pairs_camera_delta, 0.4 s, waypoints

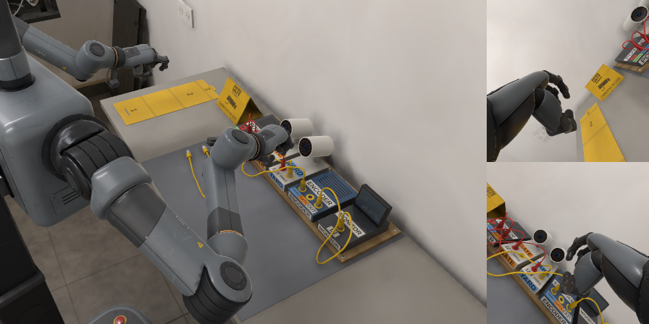R 89 -22 1185, 33 50 80, 59 -77 24, 13, tips 17 26 108, 26 66 109, 6 44 75, -13 40 67. L -274 -286 1444, 29 30 91, -81 58 7, 12, tips 18 -26 107, 26 -66 109, 6 -44 75, -13 -41 66. Base. Camera 927, 1 -76 -65

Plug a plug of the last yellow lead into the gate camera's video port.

R: position x=-121 y=-15 z=+92 rotation rx=+5.1 ry=-0.8 rz=+25.6 grip=+1 thumb thumb_x=+0 thumb_y=+0 thumb_z=+0 index index_x=+0 index_y=+1 index_z=+0 middle middle_x=+0 middle_y=+0 middle_z=+0 ring ring_x=+0 ring_y=+0 ring_z=+1 | L: position x=+0 y=+0 z=+0 thumb thumb_x=+0 thumb_y=+0 thumb_z=+0 index index_x=+0 index_y=+0 index_z=+0 middle middle_x=+0 middle_y=+0 middle_z=+1 ring ring_x=+0 ring_y=+0 ring_z=+0 | base forward=+0 left=+0 turn_left=+0.0
